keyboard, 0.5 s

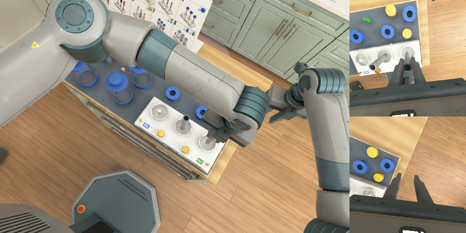R 354 654 210, 0 100 0, 95 0 -32, 39. L 160 619 134, 0 100 0, 83 0 -55, 22. Base. Camera 785, 5 95 30, 100 -5 0

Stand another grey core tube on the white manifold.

L> a1 f15 s1 x22
